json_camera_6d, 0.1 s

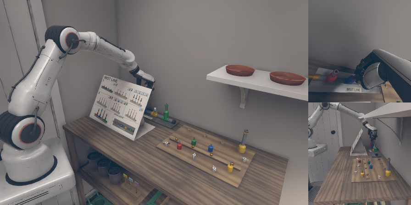R -65 -51 1296, -3 91 42, 85 -20 48, 2, tips 19 53 176, 34 77 178, 9 77 177, -14 61 80, -31 59 72. Base. Camera 639, 2 -91 -41
{"arm": {"position": [-0.065, -0.051, 1.296], "rotation": [-0.521, -0.372, 0.768, 0.853, -0.200, 0.482], "gripper": 0.002, "thumb": [0.019, 0.053, 0.176], "index": [0.034, 0.077, 0.178], "middle": [0.009, 0.077, 0.177], "ring": [-0.014, 0.061, 0.080], "little": [-0.031, 0.059, 0.072]}, "base": [0.000, 0.000, 0.000]}

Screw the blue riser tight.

{"arm": {"position": [-0.064, -0.052, 1.296], "rotation": [-0.285, -0.403, 0.870, 0.958, -0.102, 0.266], "gripper": 0.000, "thumb": [0.026, 0.086, 0.162], "index": [0.030, 0.060, 0.171], "middle": [0.008, 0.063, 0.170], "ring": [-0.015, 0.061, 0.080], "little": [-0.030, 0.059, 0.073]}, "base": [0.000, 0.000, 0.000]}
